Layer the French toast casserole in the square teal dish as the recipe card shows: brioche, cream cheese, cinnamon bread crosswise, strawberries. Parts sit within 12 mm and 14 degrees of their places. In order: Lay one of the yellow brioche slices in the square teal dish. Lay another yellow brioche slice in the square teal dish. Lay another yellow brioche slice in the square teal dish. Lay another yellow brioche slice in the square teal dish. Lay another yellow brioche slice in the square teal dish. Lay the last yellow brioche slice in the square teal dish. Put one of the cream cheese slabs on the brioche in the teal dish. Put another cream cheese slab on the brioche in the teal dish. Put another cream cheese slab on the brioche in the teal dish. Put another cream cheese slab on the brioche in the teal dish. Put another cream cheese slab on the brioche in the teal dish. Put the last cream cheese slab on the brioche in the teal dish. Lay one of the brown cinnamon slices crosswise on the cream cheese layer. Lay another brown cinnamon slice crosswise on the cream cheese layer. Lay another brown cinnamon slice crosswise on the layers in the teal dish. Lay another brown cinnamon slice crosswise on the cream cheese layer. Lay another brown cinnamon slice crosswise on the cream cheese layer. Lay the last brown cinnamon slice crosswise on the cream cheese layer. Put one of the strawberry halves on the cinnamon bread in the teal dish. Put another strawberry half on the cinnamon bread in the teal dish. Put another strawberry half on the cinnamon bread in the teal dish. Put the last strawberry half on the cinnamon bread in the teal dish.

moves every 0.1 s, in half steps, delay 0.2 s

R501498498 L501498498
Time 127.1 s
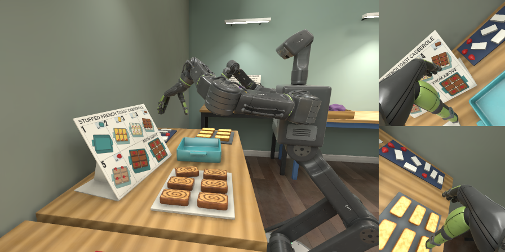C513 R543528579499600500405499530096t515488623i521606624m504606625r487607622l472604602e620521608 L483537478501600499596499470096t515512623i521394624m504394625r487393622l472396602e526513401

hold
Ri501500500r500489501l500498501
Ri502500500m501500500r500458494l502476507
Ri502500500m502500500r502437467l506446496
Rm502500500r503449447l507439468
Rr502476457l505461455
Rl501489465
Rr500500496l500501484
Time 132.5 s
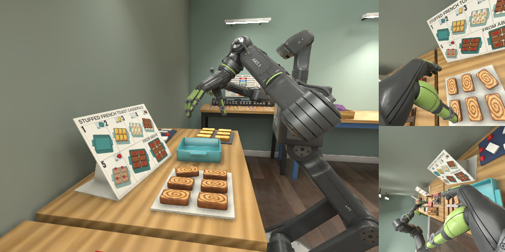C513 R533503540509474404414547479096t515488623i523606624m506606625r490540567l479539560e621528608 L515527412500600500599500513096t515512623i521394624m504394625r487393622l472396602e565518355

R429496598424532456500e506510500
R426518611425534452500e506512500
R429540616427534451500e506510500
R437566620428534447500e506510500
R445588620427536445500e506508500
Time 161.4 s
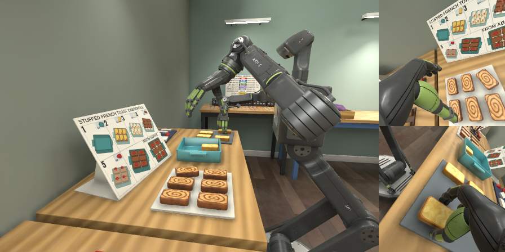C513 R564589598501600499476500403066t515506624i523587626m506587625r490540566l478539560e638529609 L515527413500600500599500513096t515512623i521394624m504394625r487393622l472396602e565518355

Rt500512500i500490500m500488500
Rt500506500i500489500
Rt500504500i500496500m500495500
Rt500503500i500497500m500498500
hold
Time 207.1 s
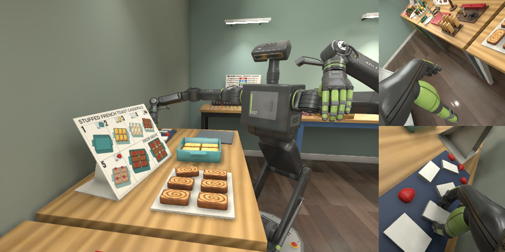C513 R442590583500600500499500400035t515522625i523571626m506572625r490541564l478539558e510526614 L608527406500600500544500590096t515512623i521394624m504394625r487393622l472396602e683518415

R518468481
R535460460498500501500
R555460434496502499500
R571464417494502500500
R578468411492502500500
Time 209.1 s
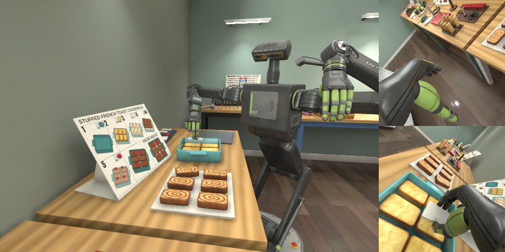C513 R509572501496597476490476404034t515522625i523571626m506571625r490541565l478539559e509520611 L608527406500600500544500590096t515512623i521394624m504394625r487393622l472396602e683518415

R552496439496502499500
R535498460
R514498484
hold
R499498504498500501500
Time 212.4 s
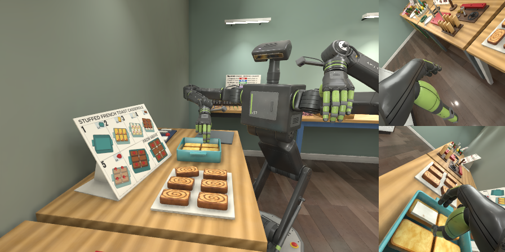C513 R521572491497596472488472405049t515515625i524579626m506580625r490540566l479539559e503521601 L608528405500600500544500590096t515512623i521394624m504394625r487393622l472396602e683518415

R438496616510498499500
R440498615512496499500
R440500615512496499500
R436498616512496499500
R436500618512498499500e552528534
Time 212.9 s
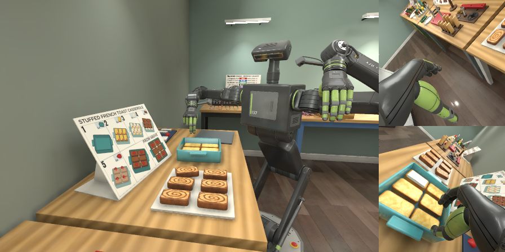C513 R504569523498598480490480403049t515515625i524579626m506580625r490540566l479539559e524526630 L608527406500600500544500590096t515512623i521394624m504394625r487393622l472396602e683519415

R436502618512498499500e542524526
R436502618512496499500e526516514
R436502618512496499500e517510508
R436502616512498499500e507502504
R436504618514498498500e498498499
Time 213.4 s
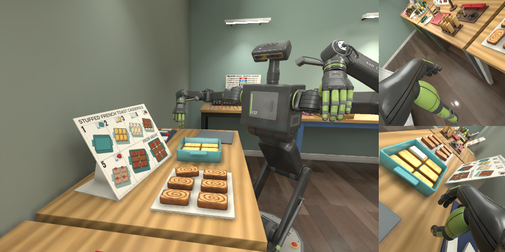C513 R488569556499599489492489401049t515515625i524579626m506580625r490540566l479539559e538532639 L608527406500600500544500590096t515512623i521394624m504394625r487393622l472396602e683519415

R436504618512498499500e490498494
R436506616510498499500
R438510616510498499500
R440514615
R444520608
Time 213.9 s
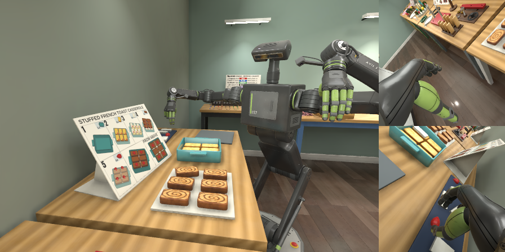C513 R472570585500600496494496400049t515515625i524579626m506580625r490540566l479539559e538532639 L608527406500600500544500590096t515512623i521394624m504394625r487393622l472396602e683518415

R458532582
R474538550
R488526524
hold
hold
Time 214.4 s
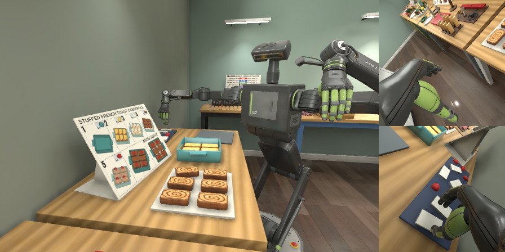C513 R458578613501600498495499400049t515515625i524579626m506580625r490540566l479539559e529528633 L608527406500600500544500590096t515512623i521394624m504394625r487393622l472396602e683518415

hold
hold
hold
R501498496
hold
hold
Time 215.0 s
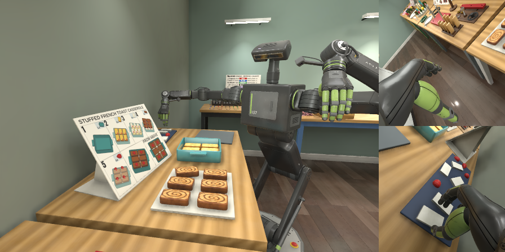C513 R458579614500600500495500400049t515515625i524579626m506580625r490540566l479539559e528528633 L608527406500600500544500590096t515512623i521394624m504394625r487393622l472396602e683518415

R501498498
hold
R502502499
R500522500
R501544502
R500548500501500502500
R500540500
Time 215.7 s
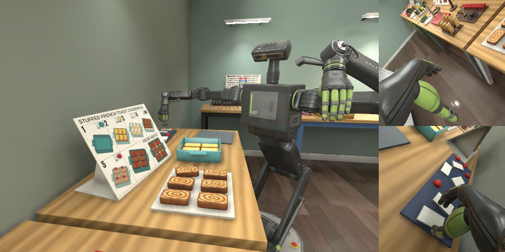C513 R458581613501600500495500400049t515515625i524579626m506580625r490540566l479539559e528528633 L608527406500600500544500590096t515512623i521394624m504394625r487393622l472396602e683518415

R500522500
hold
Ri500501500
hold
hold
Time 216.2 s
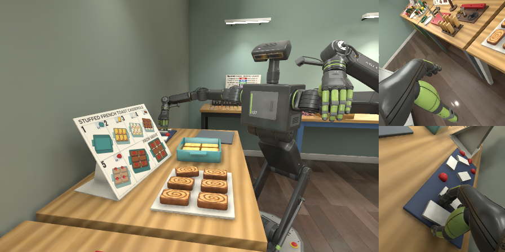C513 R457590614500600500495500400049t515515625i524579625m506579625r490540566l479539559e527527632 L608527406500600500544500590096t515512623i521394624m504394625r487393622l472396602e683518415

hold
R501498498t500505500i500495500m500495500
hold
Rt500505500i500495500m500495500
Rt500502500i500499500m500499500
Rt500503500i500498500m500499500r500500499l500500499
Rm500499500r500501498l500500498
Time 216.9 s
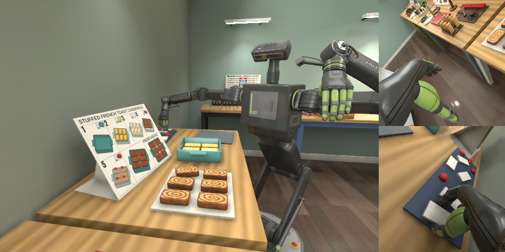C513 R457590613500600500495500400040t515519625i524574625m506574625r490540566l479539559e527528632 L608527406500600500544500590096t515512623i521394624m504394625r487393622l472396602e683518415

Rt500503499i500498500
Rt500503499i500498500m500498500r500501498
Rl500500499
Rt500502500
hold
Ri500498500
Rm500499500
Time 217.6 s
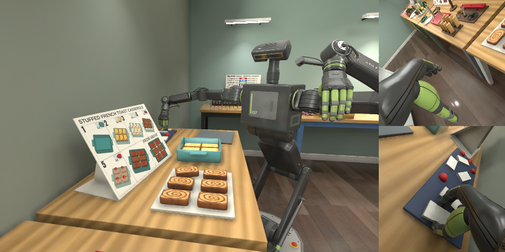C513 R457590613500600500495500400036t515522624i524573626m506573625r490541563l479539557e527528632 L608527406500600500544500590096t515512623i521394624m504394625r487393622l472396602e683518415

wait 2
R500494500r500500501
R501488498l500500501
R507476481
R516464459
R526460427498502499500e530514519
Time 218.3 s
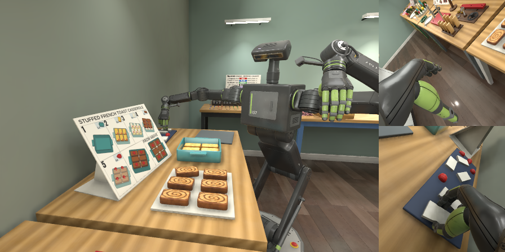C513 R457589613500600500495500400035t515522624i524572626m506572625r490541563l479539557e527528632 L608527406500600500544500590096t515512623i521394624m504394625r487393622l472396602e683518415

R534462402494502500500e530518519
R539468390492502500500r500499501
R542472385492502500500
R543478383492502500500
R543482381490502501500
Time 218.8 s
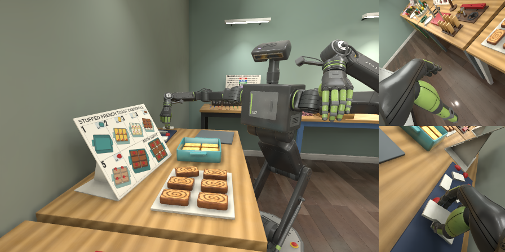C513 R464580593500600497493497400035t515522624i524571626m506572625r491541564l478539558e534531637 L608527406500600500544500590096t515512623i521394624m504394625r487393622l472396602e683518415

R543484381488502501500
R543486383490502501500
R543488383489502499500
R543490383489502499500
R543490383490502501500
